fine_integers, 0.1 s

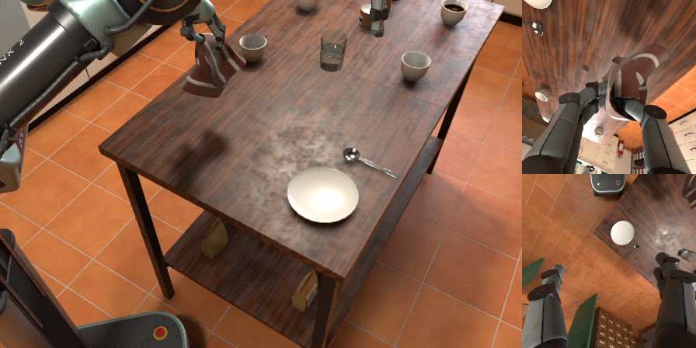R 623 -13 592, 0 0 -100, 0 100 0, 126, tips 0 -75 146, 12 74 147, -12 74 147. L 448 394 266, 32 11 -94, -86 44 -24, 1, tips 0 12 146, 12 -5 148, -12 -5 148. Camera 357 -608 951, 13 64 -76, 98 -21 -1
62278,-1330,59210,-1,-31395,32,12610,0,-7488,14559,1151,7362,14675,-1152,7362,14675,44833,39435,26572,-15002,23688,-1158,63,0,1237,14648,1151,-531,14769,-1152,-542,14814

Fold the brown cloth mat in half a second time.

62280,-1361,59197,-2,-31391,43,12610,0,-7487,14560,1151,7360,14675,-1151,7360,14675,47418,40104,27031,-14253,24587,-2725,0,0,-759,13741,1151,986,14063,-1152,1090,14000
